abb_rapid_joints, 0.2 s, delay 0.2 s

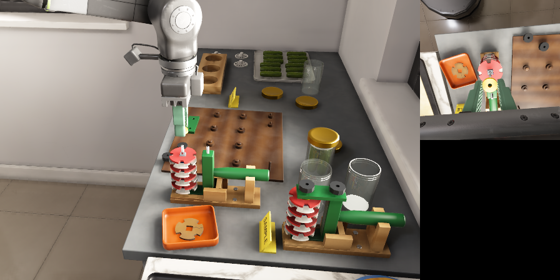R joints 28 38 67 0 75 31, 528 -320 187, 0 0 -100, 86 51 0, 25. Torso joints 426. Base. Camera 28 -770 596, 67 50 -55, 60 -80 -1
MoveAbsJ [27.8,38.4,66.9,0.1,74.8,31.3], vmax, fine, tool0;
g_MoveTo 24.5;
Set_torso [426.4];
Set_base [0.0,0.0,0.0];

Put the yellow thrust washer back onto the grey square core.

MoveAbsJ [27.8,40.4,69.6,0.1,70.1,31.8], vmax, fine, tool0;
g_MoveTo 14.7;
Set_base [-0.1,0.0,0.0];
